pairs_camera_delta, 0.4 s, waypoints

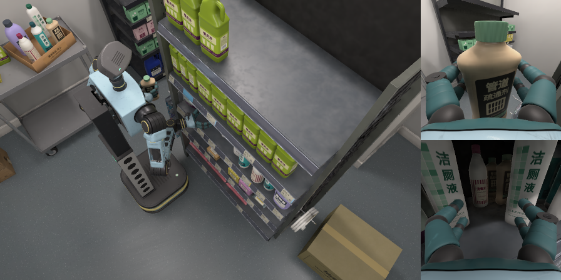R -18 -139 1848, 96 -27 12, 29 84 -46, 90, tips 18 -53 131, 19 53 131, -19 53 131, -19 -53 131. L -382 -345 1928, 11 -87 47, 99 9 -8, 79, tips 19 48 131, 19 -47 131, -19 -47 131, -19 47 131. Base. Camera 1655, -3 -48 -88

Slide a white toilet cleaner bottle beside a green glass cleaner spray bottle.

R: position x=+4 y=+44 z=-24 rotation rx=+0.4 ry=+7.4 rz=+14.0 grip=+1 thumb thumb_x=+0 thumb_y=+0 thumb_z=+0 index index_x=+0 index_y=+1 index_z=+0 middle middle_x=+0 middle_y=+1 middle_z=+0 ring ring_x=+0 ring_y=+0 ring_z=+0 | L: position x=+1 y=-1 z=-1 grip=-15 thumb thumb_x=+0 thumb_y=-27 thumb_z=-3 index index_x=+0 index_y=+39 index_z=-6 middle middle_x=-1 middle_y=+39 middle_z=-5 ring ring_x=-1 ring_y=-37 ring_z=-6 | base forward=+0 left=+1 turn_left=+0.0
